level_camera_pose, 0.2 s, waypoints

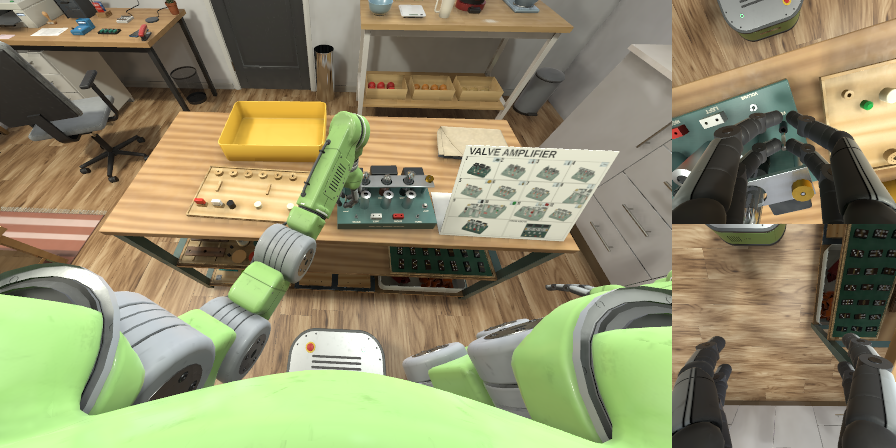R 599 609 92, 0 100 0, 1 0 100, 126, tips 18 -74 147, 18 74 147, -18 74 147, -18 -74 147. L 27 585 445, -1 100 -2, -94 -1 34, 3, tips 18 9 147, 18 -10 146, -18 -10 147, -18 10 147. Base. Camera 1477, 0 86 52, 100 0 0
R650652273500600500501500600126t500500500i500500500m500500500r500500500 L507646361499600498406499534003t500500500i500500500m500500500r500500500 B500500500

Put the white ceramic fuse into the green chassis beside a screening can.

L507648361503600508406500534003i500499500m500502499r500499500
